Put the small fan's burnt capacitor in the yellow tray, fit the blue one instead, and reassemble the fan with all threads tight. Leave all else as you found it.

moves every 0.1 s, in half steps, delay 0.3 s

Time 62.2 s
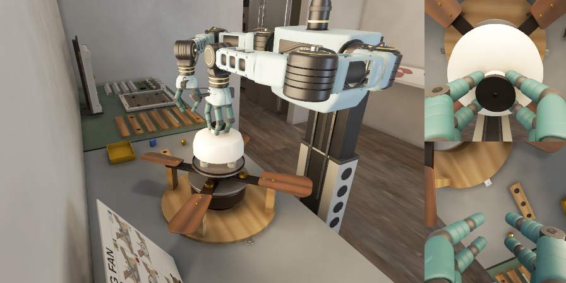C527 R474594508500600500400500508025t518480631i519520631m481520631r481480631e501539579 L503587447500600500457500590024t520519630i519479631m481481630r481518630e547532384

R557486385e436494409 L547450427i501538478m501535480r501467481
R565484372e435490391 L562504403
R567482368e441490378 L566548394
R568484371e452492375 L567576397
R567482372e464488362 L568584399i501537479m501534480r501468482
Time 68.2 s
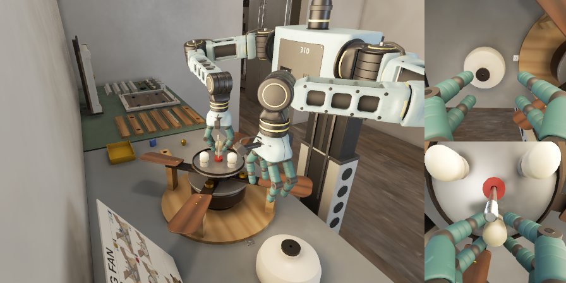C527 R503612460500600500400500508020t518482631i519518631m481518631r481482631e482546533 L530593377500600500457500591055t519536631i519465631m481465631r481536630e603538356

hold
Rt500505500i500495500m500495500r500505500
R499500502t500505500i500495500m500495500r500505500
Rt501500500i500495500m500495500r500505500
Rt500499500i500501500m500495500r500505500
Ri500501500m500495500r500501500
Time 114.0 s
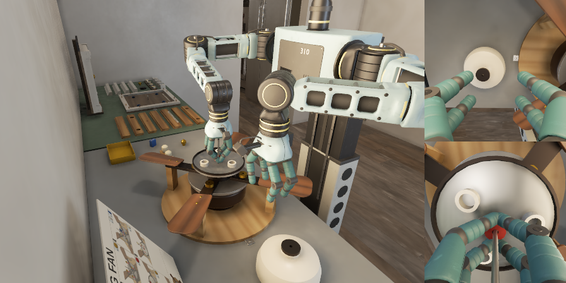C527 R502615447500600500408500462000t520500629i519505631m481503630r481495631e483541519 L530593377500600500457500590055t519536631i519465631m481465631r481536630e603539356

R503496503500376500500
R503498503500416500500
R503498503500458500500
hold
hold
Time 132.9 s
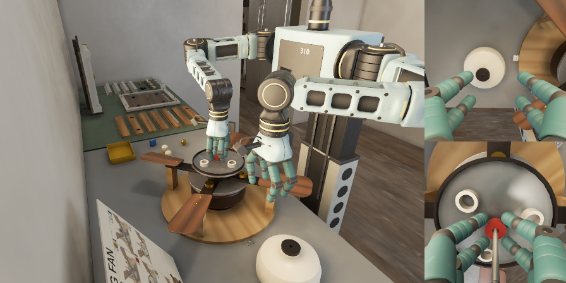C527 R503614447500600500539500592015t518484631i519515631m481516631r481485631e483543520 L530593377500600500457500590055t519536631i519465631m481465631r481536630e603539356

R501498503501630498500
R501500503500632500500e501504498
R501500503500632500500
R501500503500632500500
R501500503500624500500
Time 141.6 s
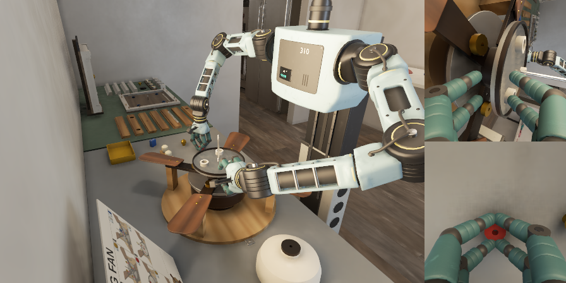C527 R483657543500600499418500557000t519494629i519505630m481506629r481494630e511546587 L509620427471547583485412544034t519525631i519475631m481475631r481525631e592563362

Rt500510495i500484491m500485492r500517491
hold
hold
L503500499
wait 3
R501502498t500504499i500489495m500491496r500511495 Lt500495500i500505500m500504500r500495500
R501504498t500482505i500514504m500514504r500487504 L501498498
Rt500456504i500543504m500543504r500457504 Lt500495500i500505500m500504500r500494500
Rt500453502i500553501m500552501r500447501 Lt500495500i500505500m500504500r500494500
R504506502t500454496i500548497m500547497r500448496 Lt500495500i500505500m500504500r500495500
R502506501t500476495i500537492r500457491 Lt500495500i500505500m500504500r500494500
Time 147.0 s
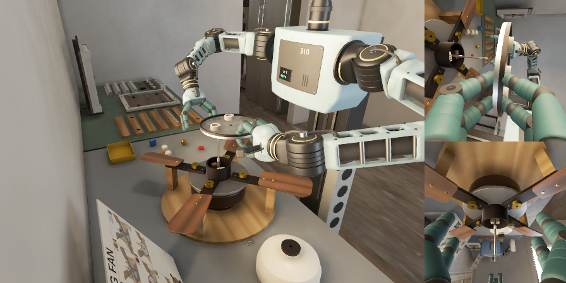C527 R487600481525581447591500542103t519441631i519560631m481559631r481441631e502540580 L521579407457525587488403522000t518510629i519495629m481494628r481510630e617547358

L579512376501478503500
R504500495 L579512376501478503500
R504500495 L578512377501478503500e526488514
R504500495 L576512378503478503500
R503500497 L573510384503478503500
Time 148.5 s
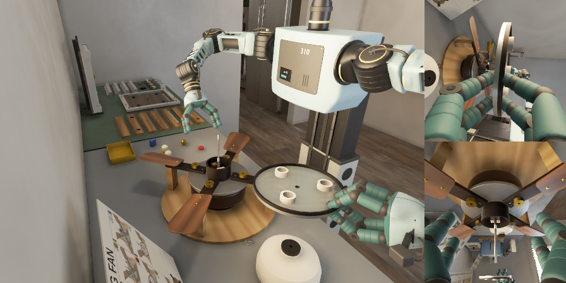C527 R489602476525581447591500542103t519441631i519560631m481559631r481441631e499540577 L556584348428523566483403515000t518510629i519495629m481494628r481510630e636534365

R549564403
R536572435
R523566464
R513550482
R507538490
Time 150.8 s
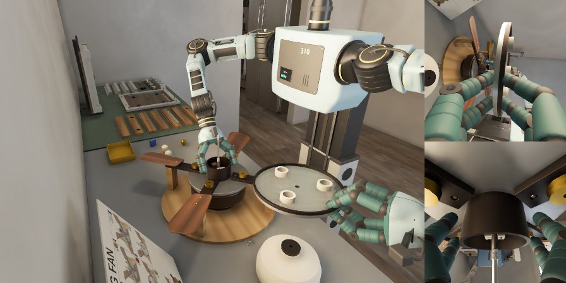C527 R502624448525581447591500542093t519446631i519555631m481554631r481445631e484548547 L556584348428523566483403515000t518510629i519495629m481494628r481510630e636534366

Rt500505500i500494500m500494500r500505500
Rt500505500i500494500m500494500r500505500
Rt500505500i500494500m500494500r500505500
Rt499500500i500499500m500499500r500505500 Li500536470m500533475r500461469
Rt500503501i500494501m500493501r500505501
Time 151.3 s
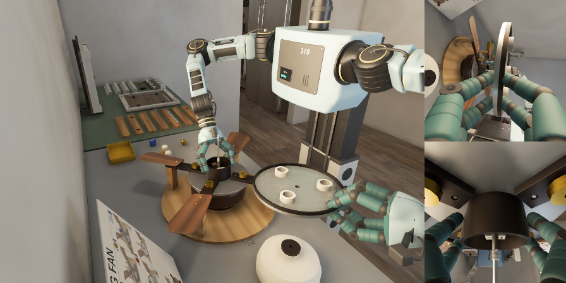C527 R502624448525581447591500542079t519452631i519547631m481547631r481451631e484548547 L556584348428523566483403515000t518510629i519495629m481494628r481510630e636534366

Rt500510500i500483500m500483500r500515500
Rt500518499i500473498m500473498r500525498
R501498503t500519498i500472496m500471496r500528497
R501490503
R501478503
R501460503
R503444503
R501422503e500464513
R501404503e501458516
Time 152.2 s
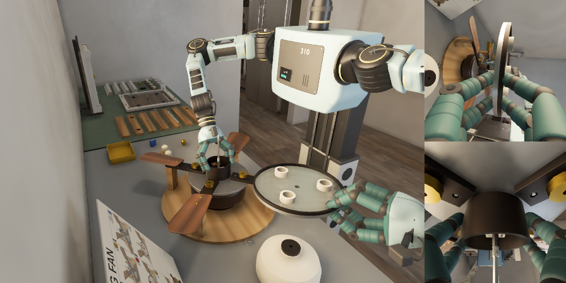C527 R502622448525581447591500542073t519455631i519544631m481544631r481455631e484547548 L556584348428523566483403515000t518510629i519495629m481493628r481509630e636534366

R501394503e501454516
R501392503e504456515 Le495500497
R501390503e505458513
R502390505e507460514 Le502506501
R500384515e511462520
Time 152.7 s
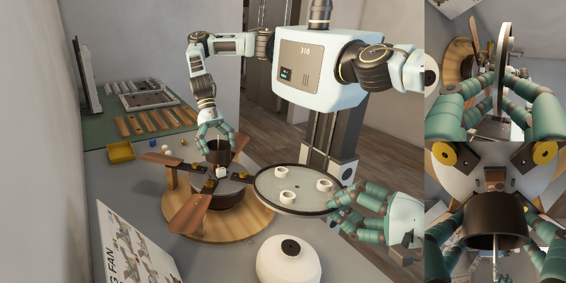C527 R502603448525581447591500542073t519455631i519544631m481544631r481455631e485537552 L556584348428523566483403515000t518510629i519495629m481493628r481509630e636534365

R496390533e517466534
R487442567
R480508596
R475562612
R476586614
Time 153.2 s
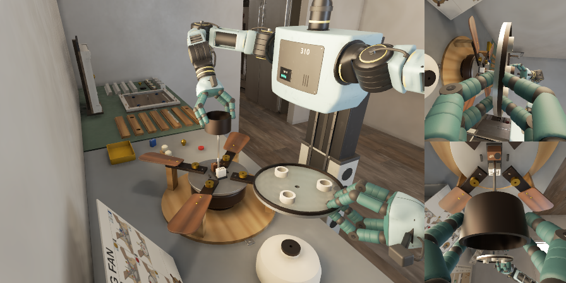C527 R501580450524581447591500542073t519455631i519544631m481544631r481455631e487530556 L556584348428523566483403515000t518510629i519495629m481493628r481509630e636534366

R478596611
R479600609
R477600608
R477600608
R479598609
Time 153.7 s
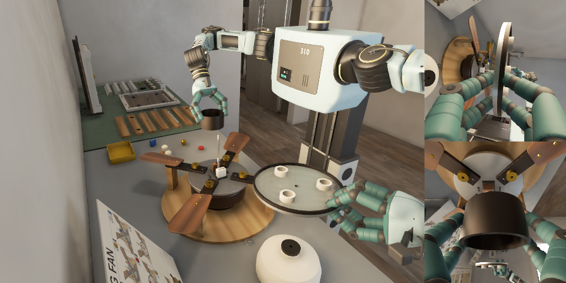C527 R496591473525580446591500542073t519455631i519544631m481544631r481455631e499538577 L556584349428523566483403515000t518510629i519495629m481493628r481509630e636534366

R479598609
R479596609
R478598606
R480604596
R482612582
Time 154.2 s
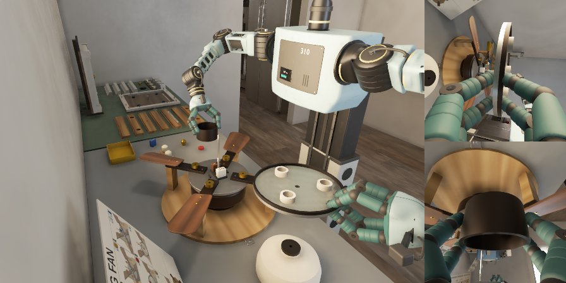C527 R491613497525580446591500542073t519455631i519544631m481544631r481455631e513542589 L556584349428523566483403515000t518510629i519495629m481493628r481509630e636534365

R490610555
R496602527e455520468
R500578509
R499556502
R501538503
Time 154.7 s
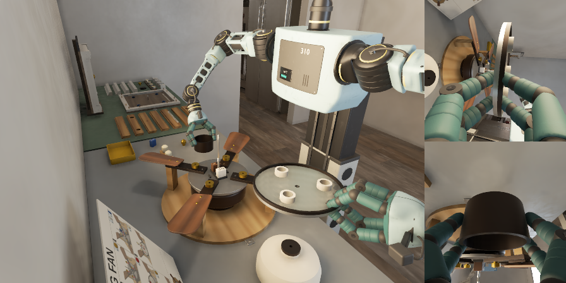C527 R487638517526580446591499542073t519455631i519544631m481544631r481455631e513544589 L556584349428523566483403515000t518510629i519495629m481493628r481509630e636534365

R502528501
R501516503
hold
hold
hold
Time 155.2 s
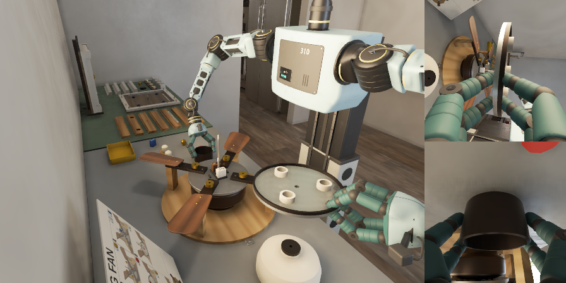C527 R487652518525581447591500543073t519455631i519544631m481544631r481455631e506549582 L556584349428523566483403515000t518510629i519495629m481493628r481509630e636534365

R502502501t500509500i500486499m500486499r500514500
Rt500501500i500501500m500499500r500500501
Rt500498500i500502500m500502500r500498500 Li500536471r500461468
Rt500496500i500504500m500504500r500496500
R501500503t500493500i500507500m500507500r500494499
R501494503r500493500
R501472503t500497500i500504500m500504500r500497500
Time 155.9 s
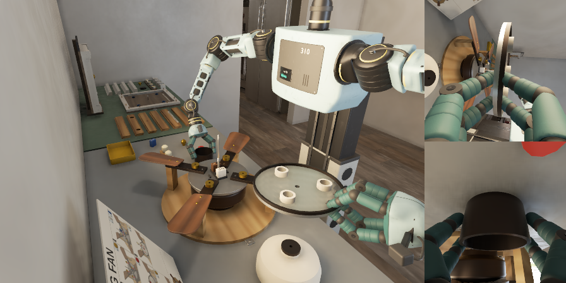C527 R486652518525581447591500542077t519453631i519546631m481546631r481453631e506549582 L556584349428523566483403515000t518510629i519495630m481493628r481509630e636534365

R501444498
R506412483502500501500
R510394463505500503500
R516396432511500505500
R519406405516498508500
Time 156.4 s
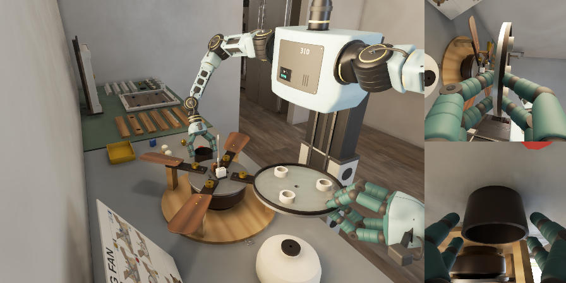C527 R486648518525581447591500542089t519447631i519552631m481552631r481447631e508547585 L556584349428523566483403515000t518510629i519495630m481493628r481509630e636534365

R520412388518498508500
R520414384518500508500
R522416385518500508500e423482432
R524416386518500508500
R524416386517500510500
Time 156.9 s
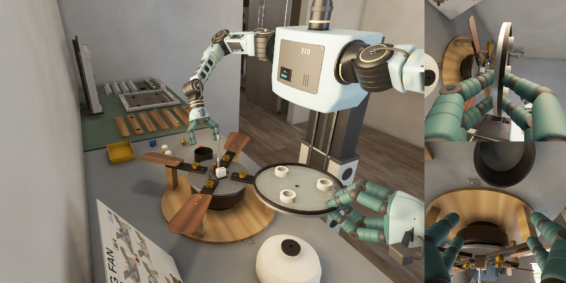C527 R489626502521587455590500543089t519447631i519552631m481552631r481447631e510543586 L556584349428523566483403515000t518510629i519495630m481493628r481509630e636534365

R524422386517500510500
R525452384518500508500
R525488388516500508500e441474354
R519530421513500506500
R510554458
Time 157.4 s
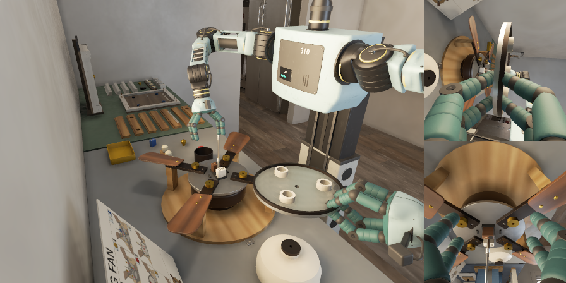C527 R494607475514594469590500543089t519447631i519552631m481552631r481447631e491537566 L556584349428523566483403515000t518510629i519495630m481493628r481509630e636534365

R505548489
hold
hold
hold
hold
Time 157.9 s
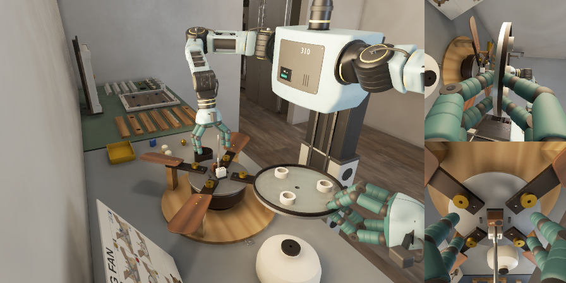C527 R497612458511597479590499543089t519447631i519552631m481552631r481447631e483536543 L556584348428523566483403515000t518510629i519495630m481493628r481509630e636534366

hold
hold
hold
R499502506
R500502504
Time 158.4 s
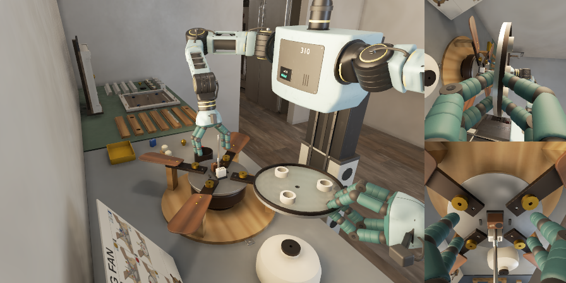C527 R497613458511597478590500543089t519447631i519552631m481552631r481447631e483537544 L556584348428523566483403515000t518510629i519495630m481493628r481509630e636534365

hold
hold
R502508501t500507500i500493500m500494500r500506500
R504518500t500513500i500487500m500487500r500512500
R504524500t500513500r500512500
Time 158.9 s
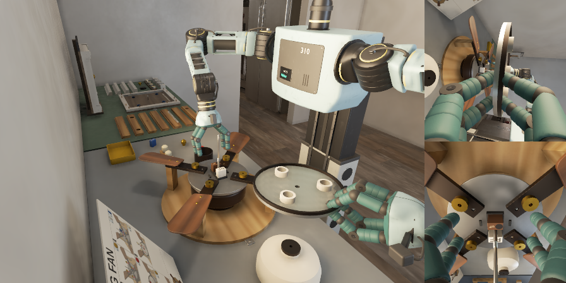C527 R497613459511597478590500543089t519447631i519552631m481552631r481447631e483537544 L556584348428523566483403515000t518510629i519495630m481493628r481509630e636534365

R503526497t500513500i500488500m500488500r500512500
R503526497499500502500t500513500i500488500m500488500r500512500
R503526497t500505500i500489500m500489500r500512500 Lm499533476r499461467
R503526499t500505500i500495500m500495500r500505500
R504526500t500503500i500496500m500495500r500505500
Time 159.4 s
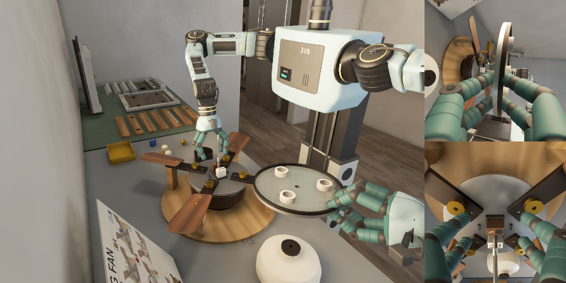C527 R497618458511597478590500543060t519463631i519539631m481539631r481461631e483539542 L556584348428523566483403515000t518510629i519495630m481493628r481509630e636534365

R505526498i500496499m500496499r500504499
R503524497i500498500m500498500r500503500
R503516499t500504499i500493499m500494499r500507499
Rt499500500i500500501m500500501r500500501
Rr500499500
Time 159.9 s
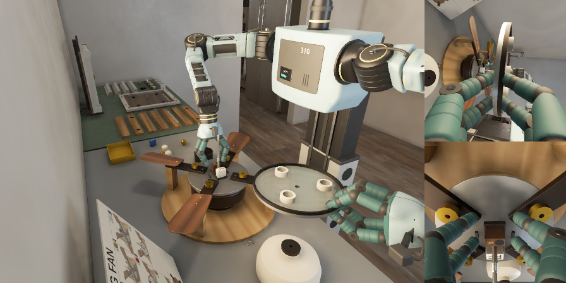C527 R498625457510597478591500542042t519471631i519529631m481529631r481471631e482543539 L556584348428523566483403515000t518510629i519495630m481493628r481509630e636534366

Rt500498501
Rm500501500
Ri500501500m500495500r500504500
Rm500497501r500503501
hold
Rm500497501r500503501
Rm500496501
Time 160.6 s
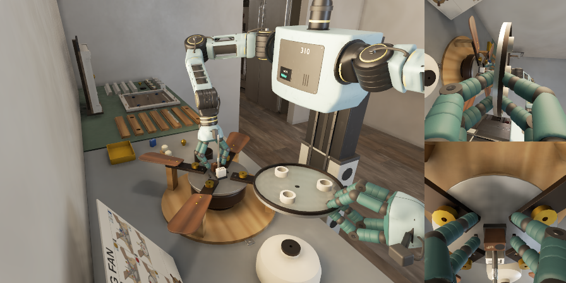C527 R498626456510597478591500542042t519470631i519528631m481528631r481471631e482543539 L556584348428523566483403515000t518510629i519495630m481493628r481509630e636534366

Rm500496500r500503501
Rm500495500r500503501
Rm500495499r500504500
Rm500495500r500505500
Rm500494499r500506499
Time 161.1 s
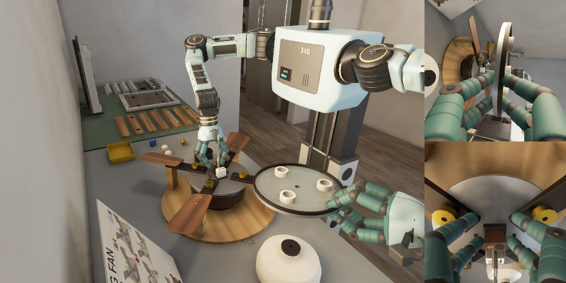C527 R498626456510597478591500543042t519470631i519528631m481522633r481476633e482543539 L556584348428523566483403515000t518510629i519495630m481493628r481509630e636534366

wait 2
R501492503
R501480503 Lt501474484i499536472m499532476
R501468503
R498456504500502500500
R486432511502508501500e501464516 Le496502498
R471416520503518499500e505454528
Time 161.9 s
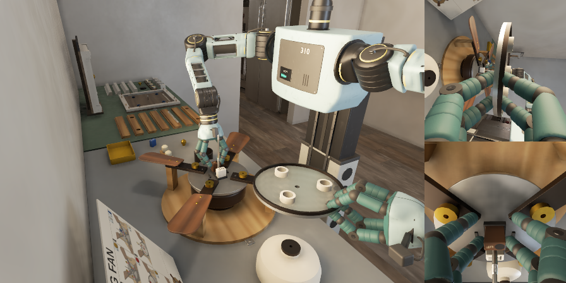C527 R498624456510597478591500543042t519470631i519529631m481521633r481478633e482542539 L556584348428523566483403515000t519510629i519495630m481493628r481509630e636534365

R443434538505536498500 Le500504500
R424466551507552499500
R424496551507552499500
R438510540506540501500
R464512525504524500500
